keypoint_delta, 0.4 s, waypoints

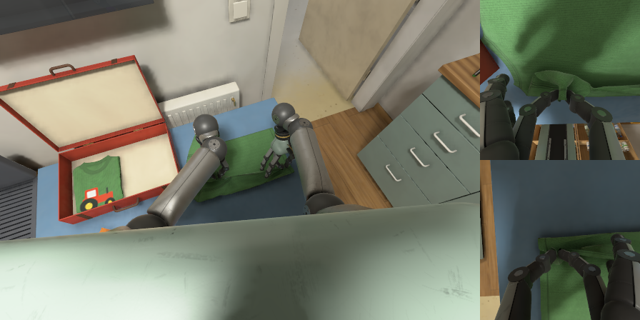R 175 785 360, 13 92 -36, -93 0 -36, 1, tips 0 -14 146, 23 84 142, 0 4 147, -23 84 142. L -93 760 305, 4 96 -29, 99 0 17, 1, tips 0 14 146, 23 -84 142, 0 -5 148, -23 -88 141. Base. Head -5 64. Camera 830, 0 90 44, 100 0 0

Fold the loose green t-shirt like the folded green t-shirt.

R494514517505488477513488480t500508497i500500500m500490496r500500500 L493525523496492477505492480t500491497i500500500m500512494r500496497
